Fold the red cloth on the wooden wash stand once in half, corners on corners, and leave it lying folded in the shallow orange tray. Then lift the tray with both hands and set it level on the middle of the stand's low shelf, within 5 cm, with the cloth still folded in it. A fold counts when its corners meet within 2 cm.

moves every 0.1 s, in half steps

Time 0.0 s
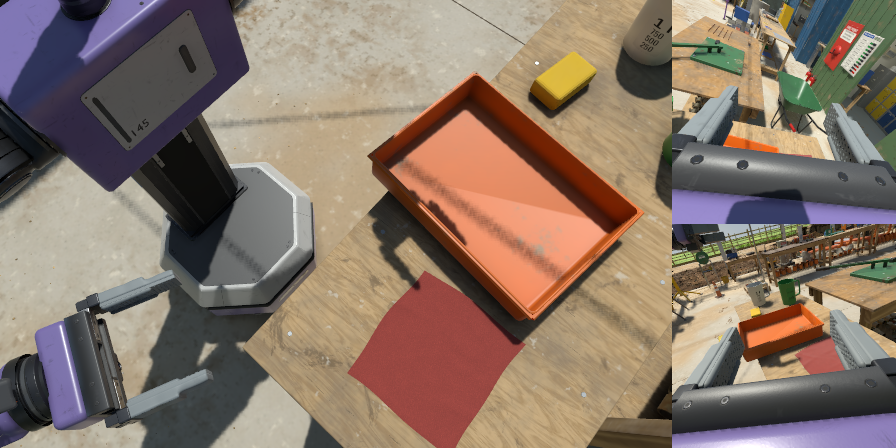C569 R460620269591507540540501408094e332638269 L554591362559507419423474442094e509640471

hold
R504504499501502502500 L497508495503500501500
R510512500501506504500 L493518486504500502500
R522526500501512512500 L486542466511500505500
R534542496501520519500 L478564447516500506500
R544554494501526523500 L472586432523500509500
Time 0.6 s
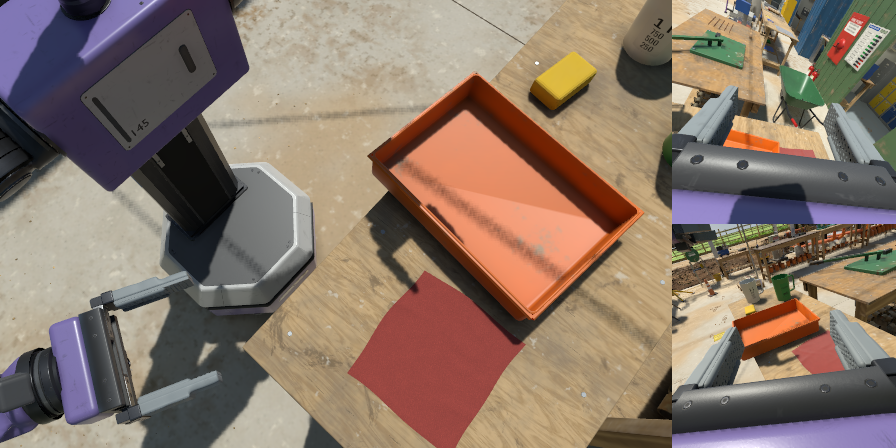C569 R462623269593510537536503407094e333637269 L553594359558511420423475441094e510638470

R550562492501532526500 L469596424524500510500
R553566495501532526500 L468602422524500510500
R551568496501532526490 L465606422526500509490
R552570501501530526500 L465608425526500509500
R548574499501530526491 L466608426524500510485
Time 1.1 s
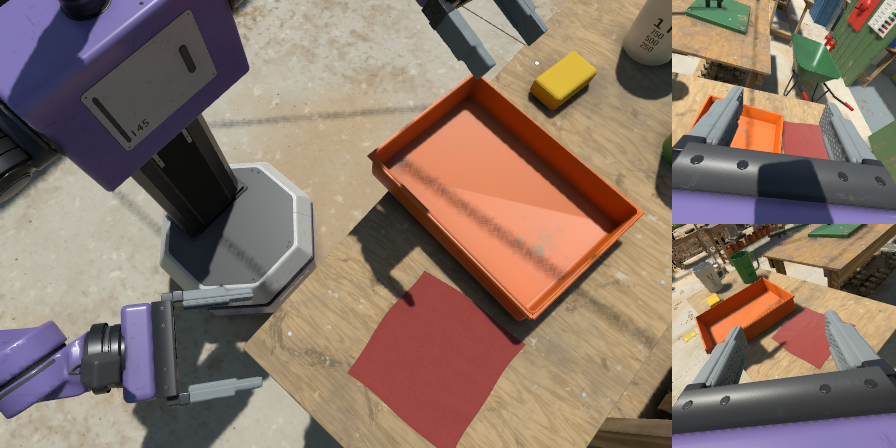C569 R474637268594529515513509401084e339627267 L546617342557530424425482437084e514629463

R542578493501530526500 L468610429524500510500
R537580487501532526490 L471612433524500510491
R537580487500530524500 L469612434523500509500
R539580490500530524491 L469614434523500509490
R540580492500530524500e647396576 L468614432521500510500
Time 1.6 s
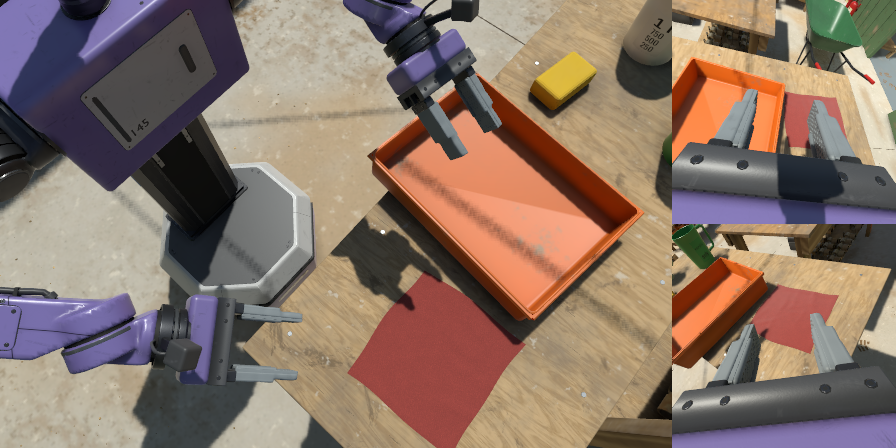C569 R483654267589546496490510401056e359592278 L539641327555547431426488434056e520619448

R540580494500530524491e649422575 L468612432521500510491
R541580496500528524500e646448571 L469612434521500510500
R539582497500528524491e644468571 L469612434523500509491
R539580497500528524500e639484572 L469612434523500509500
R538582498501528526491e636500574 L468610432523500509491
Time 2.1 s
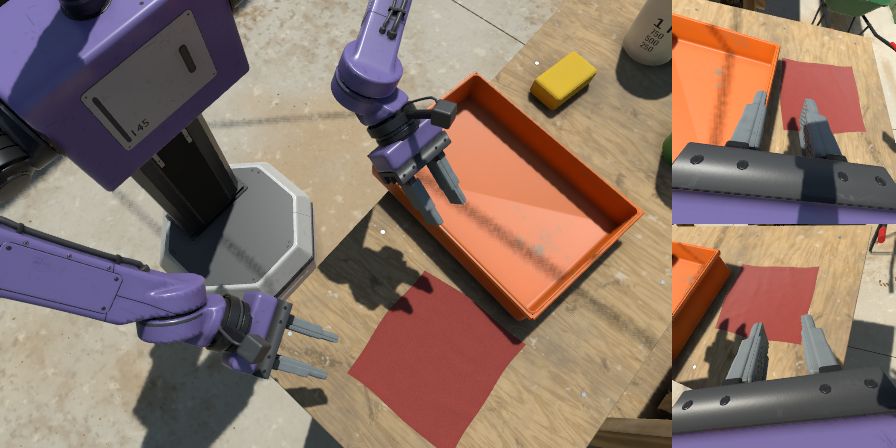C569 R491669266578559480470507405038e390581293 L534662314552559438427493432038e524614426

R536578499500526524500e628510577 L469608434521500510500
R534576501501526523497e622522579 L468604437521500510497
R529564500501522519500e602526571 L474588448517500507500
R523548501500518514500e577526559 L480566460513500505500
R514528500500512510500 L487540475508500504500
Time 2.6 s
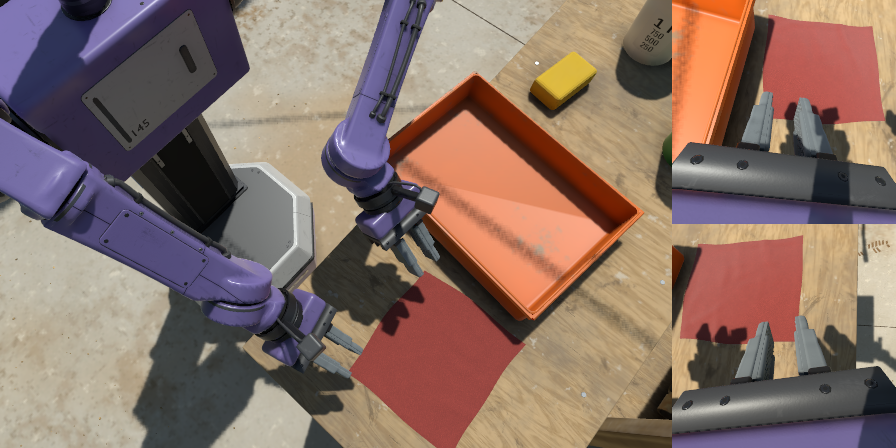C569 R498685265562571468452501412026e413584308 L528684301548571449428499431026e523617404

R506514501
hold
hold
hold
R500500500 L500502500
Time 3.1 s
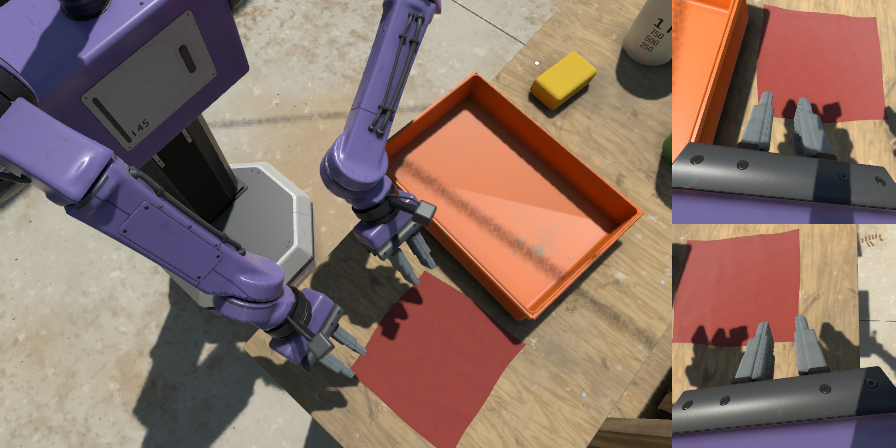C569 R499688265558573465449500414026e417586311 L526688299547573451428500431026e523618401

R504508499500498500500 L503510498
R509520499500494500500 L507522495
R515538494502490499500 L512538492
R520552494502488499500e508536431 L516550489
R522560490500488500500e509544426 L519558489
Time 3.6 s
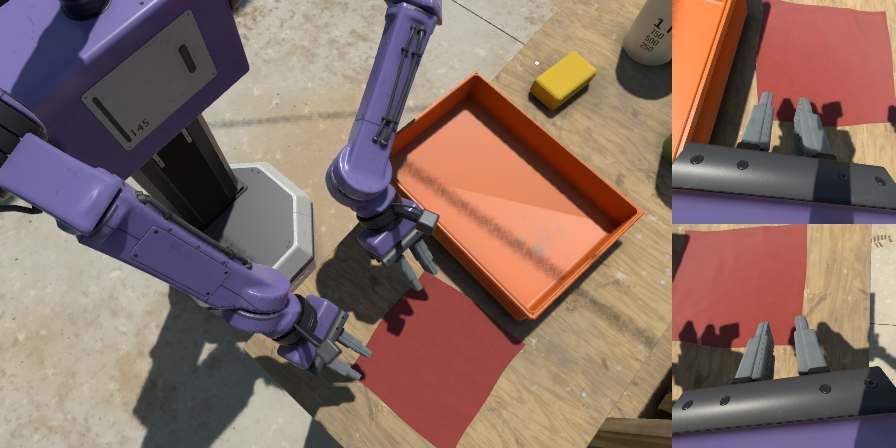C569 R502694265560573469454500411026e418589304 L529694298547573451428500431026e524621399

R522558492500488500500e511548432 L519558489
R517552496500490500500e511542446 L514552493
R509542499 L507544495
R504532499 L503532498
R500522500 L500522500
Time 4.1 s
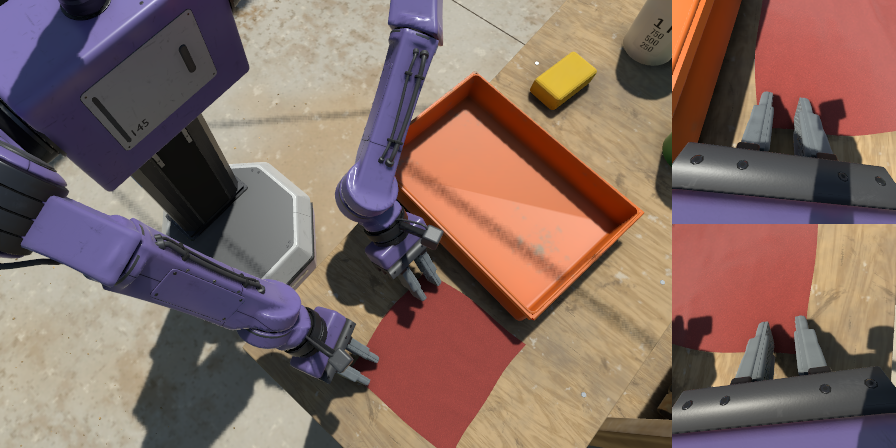C569 R505703264562573471458500409026e420597294 L531703296547573450428500431026e524627396

R500514500
L500514500
hold
R500514500
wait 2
R501514502502498503492 L499514498504500502492
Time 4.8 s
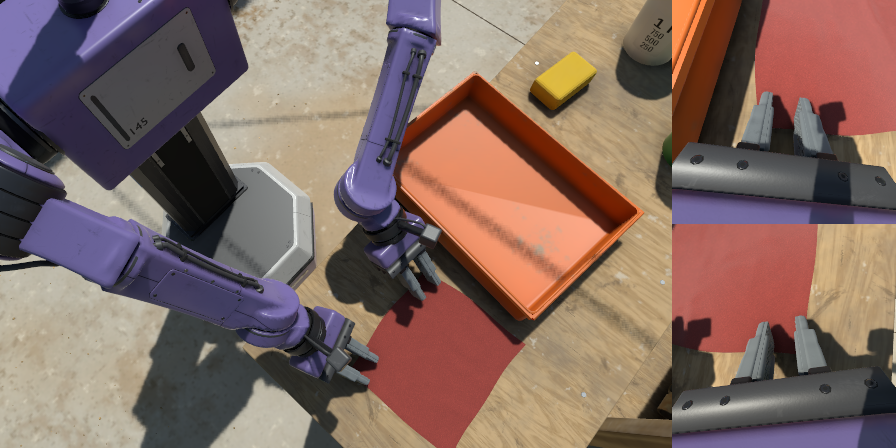C569 R505703264563572471458500409026e420598293 L531703296548572450428500431026e524627396

R502512503502498503490 L498512497504500502490
R503512505502500503490 L499512496504500502493
R505512504501500502492 L499512496501500502492
R505510504 L499510496
R505510504501500502495 L499510496501500502495
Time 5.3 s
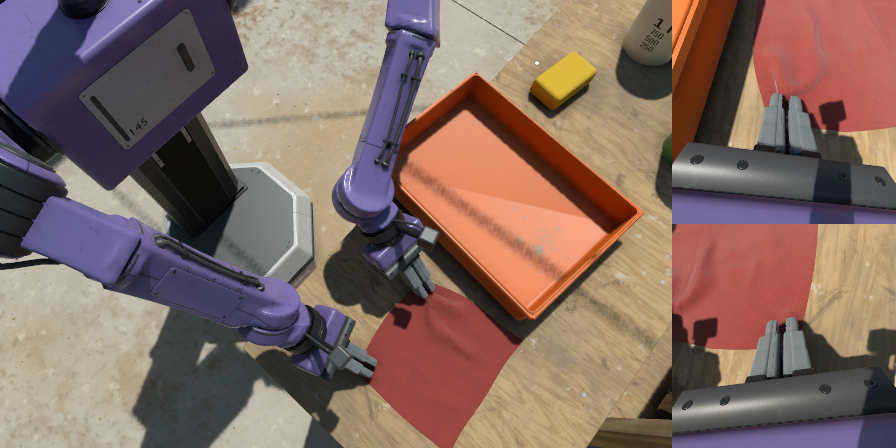C569 R505703264563572471459500409008e421598293 L530703296548572450427500431007e524627395

R505510504
R504510502 L499508496
R504508502
hold
hold
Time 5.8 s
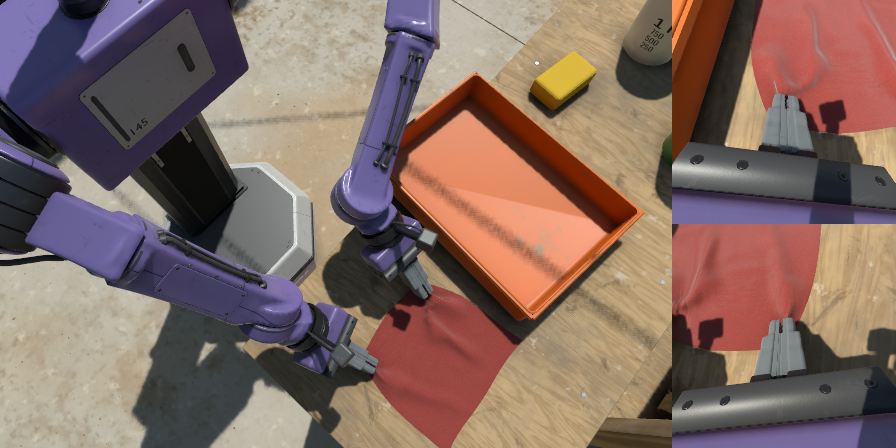C569 R506703265563572471458500409002e421598294 L529703295547572450427500431002e524627395

hold
Re495506486
Re487510470
Re477516455
Re471522444
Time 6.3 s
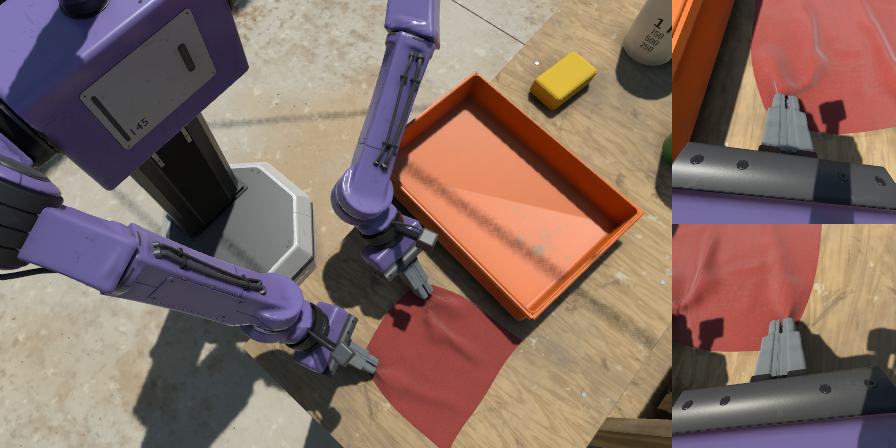C569 R506703265563572471458500409002e419599291 L529703295547572450427500431002e524627395

Re466530436
Re460538428
R501510502e455548424
Re452560419
Re450570420
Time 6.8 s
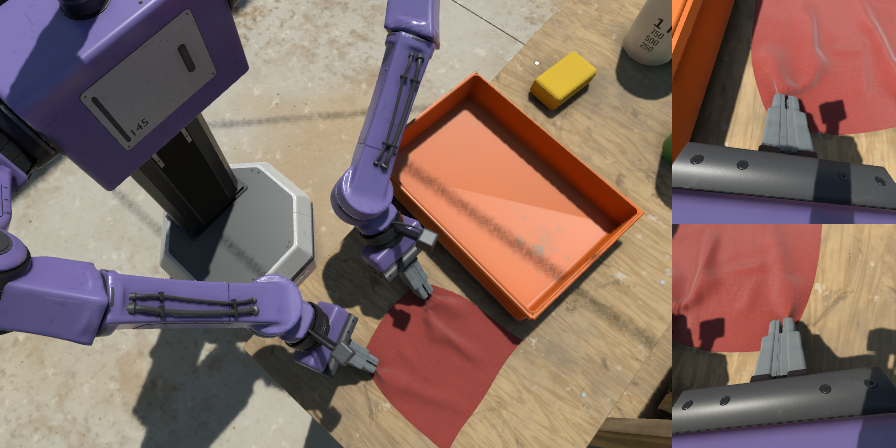C569 R506703265563572471458500409002e411606277 L529703295547572450427500431002e524627395

Re447582423
Re448588431
Re451598439
Re455602449
R501506497e461592461 L502506499
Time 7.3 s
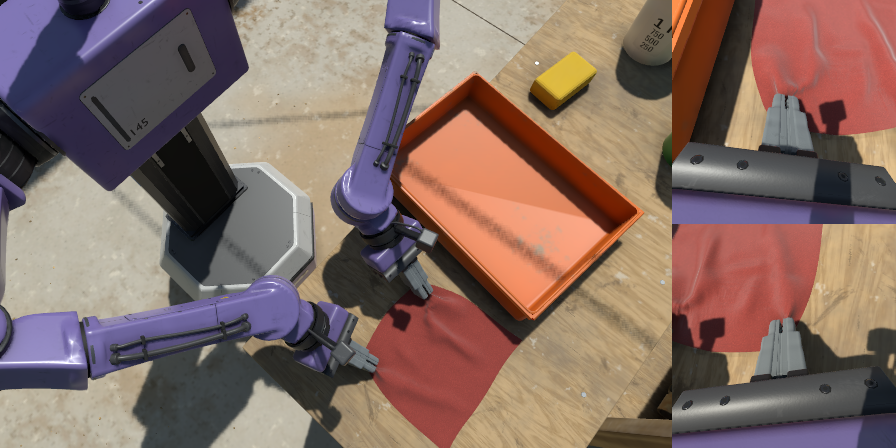C569 R506703266562573471458500409002e400624263 L529703295547572450427500431002e524627395

R501498497e471562476 L503498501
R502482496e487520492 L507482500
R508454494e493486500 L512454499
R515422494 L518422498
R522392492 L524392496
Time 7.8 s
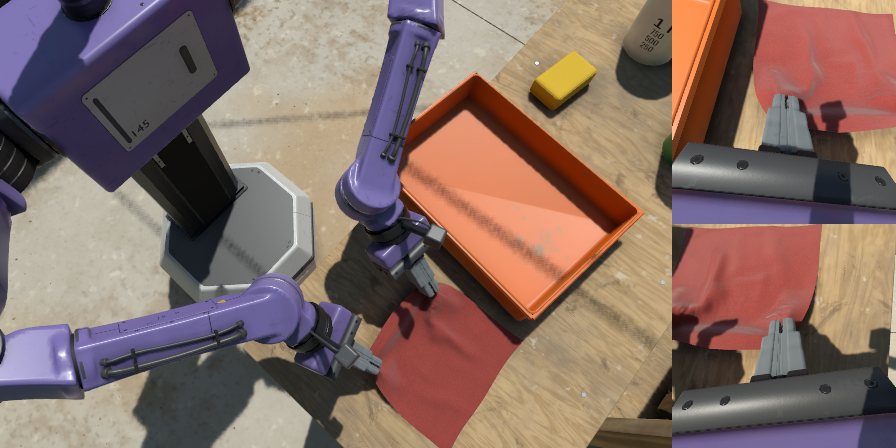C569 R507698264562573472459500409002e396628260 L531697294547573450427500431002e524624397

R530374491 L532376493
R535366491 L538368491
R538366491 L539366493
R537364497 L539364497
R537364504500502500500 L539364504500502500500
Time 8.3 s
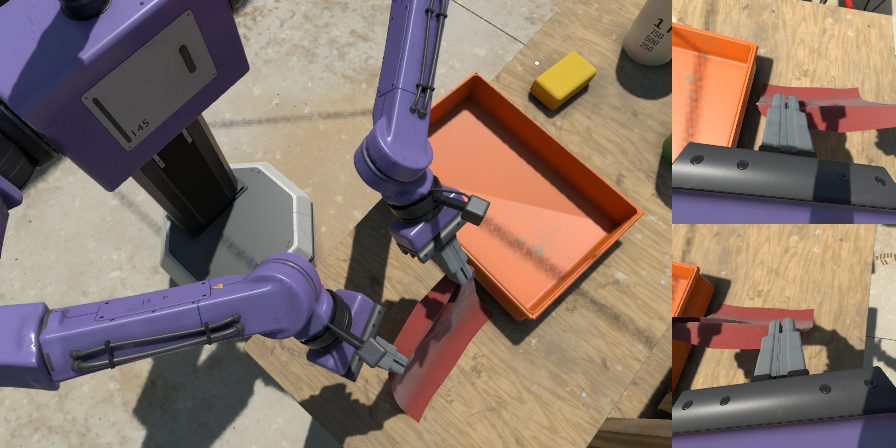C569 R514670263562573472459500409002e398617264 L538670293547573450427500431002e522614402

R535364512500504500500 L541364510500504500500
R536372524500506500500 L542372519
R536386541498506501500 L543386534502506499500
R532410563498506501500 L540410555502506499500
R528440590497504499500 L536442584503508501500
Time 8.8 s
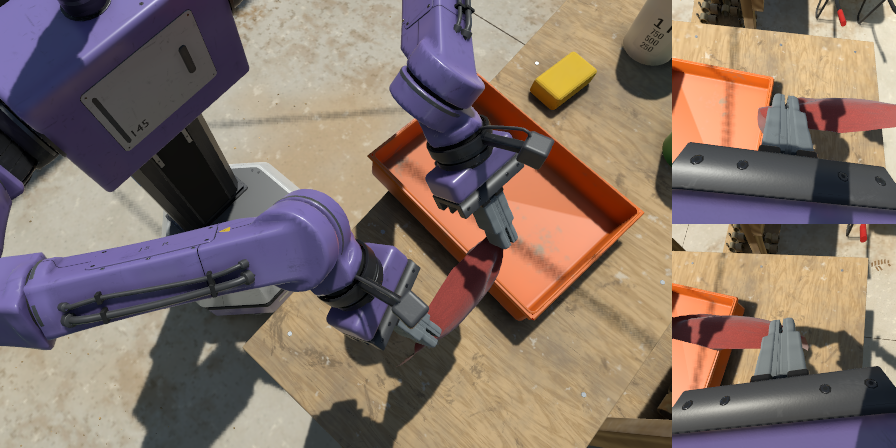C569 R522645269561573470456500410002e405607273 L547645298545573449425500434002e520607410

R522468613499504498500 L534468605501508502500
R521486629499504498500 L531486622501510502500
R520496639499504498500 L531496629503510501500
R522498641 L530500632503510501500
R519500640499502498500 L530502632504508502500
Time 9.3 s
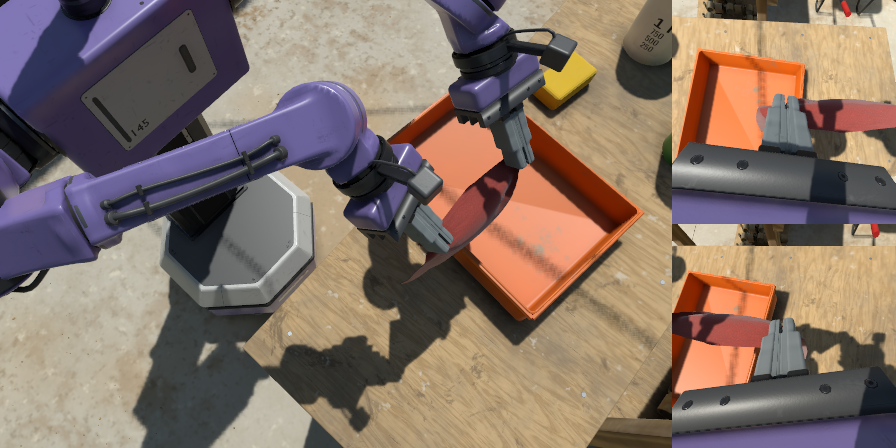C569 R527640298561572467453500412002e414601284 L554640325541574446420500440002e521611434

R518500638499504498500 L529502630504508502500
R518500638 L529502630504508502500
R519502637 L528504629503508501500
R519508630500502500500 L526510623503508501500
R516520615500502500500 L523524611504506502500
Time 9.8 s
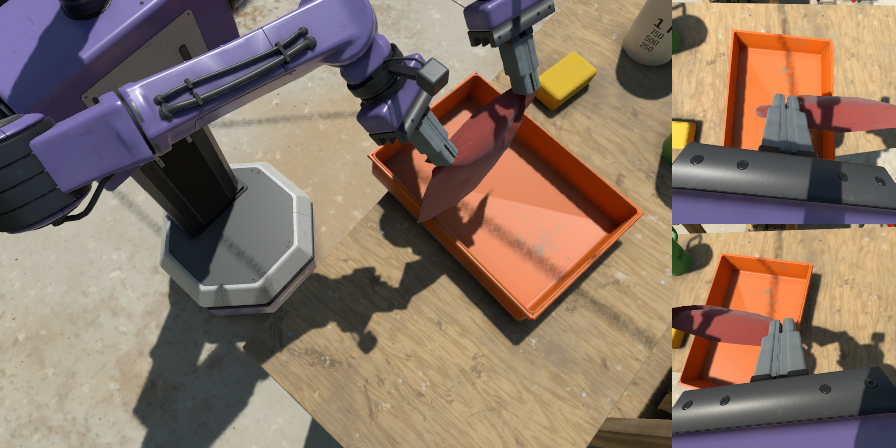C569 R531641327561572466451500413002e425598300 L560641352537575444417500445002e517624457

R514538597 L520540593504504502500
R511552572 L516554572504502502500
R510558554501500502500 L513558554
R508550536 L509552538
R503536522 L505536525503500501500
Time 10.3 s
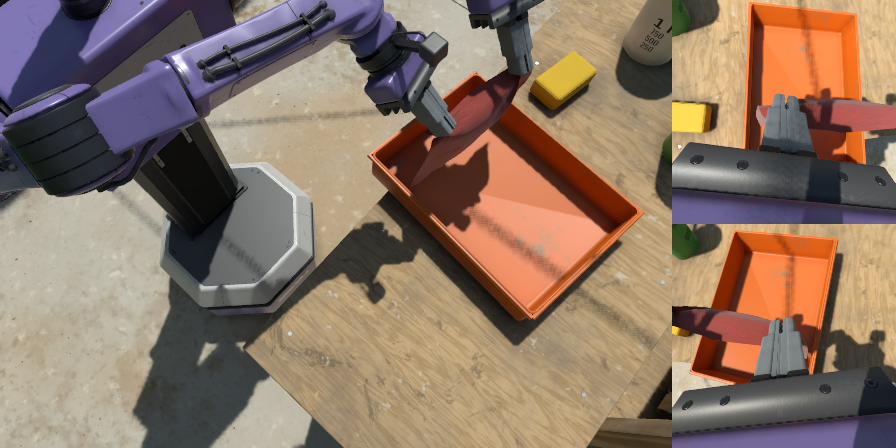C569 R533651341560572466451500413002e432601311 L562651365535576445416499446002e512637467

R500520510
L499506506
R499502498
hold
hold
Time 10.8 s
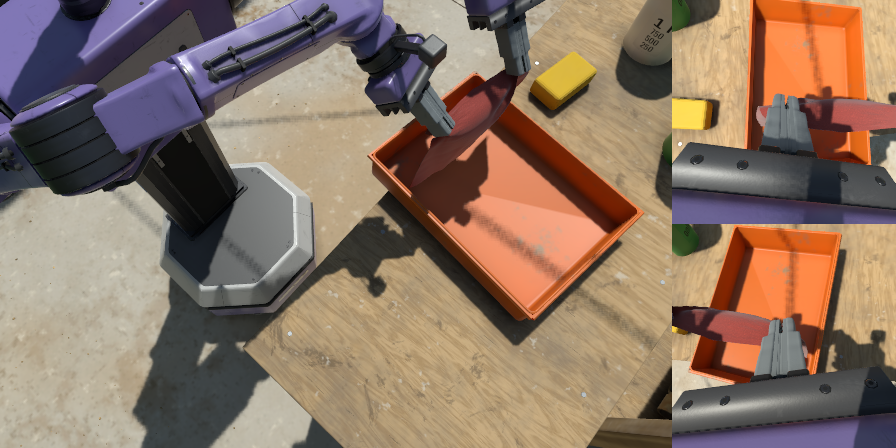C569 R533653342560572466451500413002e433602311 L562653366534577446416500446002e511639468

hold
hold
L500500500
hold
hold
